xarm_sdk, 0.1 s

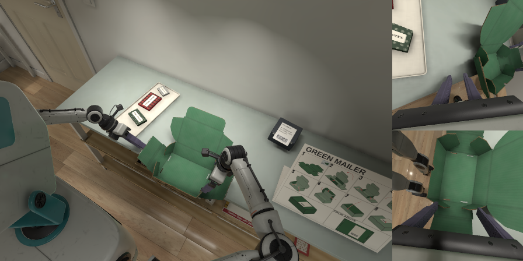R 491 -189 881, -1 24 -97, 100 7 1, 121. L 472 177 841, 22 -57 -79, -6 -82 57, 36. Base. Camera 131 -315 1776, 49 28 -83, 51 -86 2
right.set_servo_cartesian([491.4, -189.1, 881.2, 179.6, -14.1, 94.4])
right.set_gripper_position(804)
left.set_servo_cartesian([471.7, 177.4, 840.6, 144.0, -12.1, 4.6])
left.set_gripper_position(239)
base.move(0.0, 0.0, 0.0)

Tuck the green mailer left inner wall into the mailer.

right.set_servo_cartesian([488.9, -187.1, 874.2, 180.0, -13.9, 94.8])
right.set_gripper_position(539)
left.set_servo_cartesian([471.9, 177.3, 840.2, 144.0, -12.0, 4.6])
